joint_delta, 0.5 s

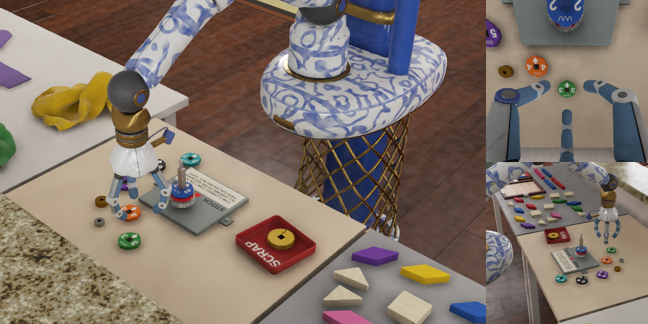R joints -4 56 -6 69 6 56 -63, 646 11 83, 0 0 -100, 49 87 0, 59, tips 0 -38 146, 33 19 146, -33 19 146. Torso joints 488. Base. Camera 1387 925 980, -62 -54 -56, -66 75 2

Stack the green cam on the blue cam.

R508594506397500501504501t500500500i500500500m500500500 B500500500
